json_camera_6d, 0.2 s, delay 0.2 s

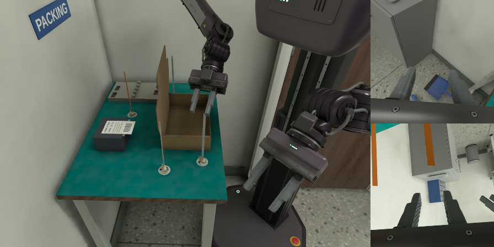R 43 -39 711, -28 90 -32, 94 19 -29, 34. L 147 137 471, -59 80 4, -62 -49 61, 50. Base. Camera 685, -1 -77 -64
{"right": {"position": [0.043, -0.039, 0.711], "rotation": [0.197, 0.384, 0.902, 0.940, 0.188, -0.285], "gripper": 0.034}, "left": {"position": [0.147, 0.137, 0.471], "rotation": [-0.508, -0.332, -0.795, -0.625, -0.493, 0.605], "gripper": 0.050}, "base": [0.000, 0.000, 0.000]}

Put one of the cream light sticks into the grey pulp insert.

{"right": {"position": [0.074, -0.027, 0.807], "rotation": [0.197, 0.385, 0.902, 0.921, 0.242, -0.304], "gripper": 0.034}, "left": {"position": [0.147, 0.137, 0.471], "rotation": [-0.508, -0.331, -0.795, -0.625, -0.494, 0.605], "gripper": 0.050}, "base": [0.000, 0.000, 0.000]}
